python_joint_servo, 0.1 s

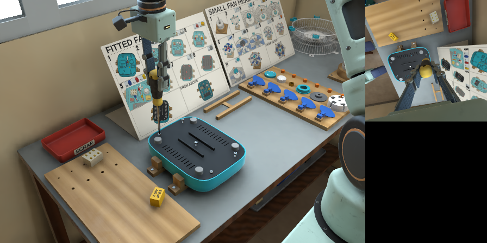R joints 37 43 51 83 -35 70 -71, 583 -51 1022, 0 0 -100, 100 -1 0, 31. Torso joints 372. Base. Camera -25 461 1469, 57 -57 -59, -71 -70 -1
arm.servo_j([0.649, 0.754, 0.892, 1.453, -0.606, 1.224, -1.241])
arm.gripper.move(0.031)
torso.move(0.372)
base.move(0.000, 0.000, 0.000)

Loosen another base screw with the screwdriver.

arm.servo_j([0.709, 0.806, 1.010, 1.458, -0.703, 1.253, -1.688])
arm.gripper.move(0.022)
torso.move(0.371)
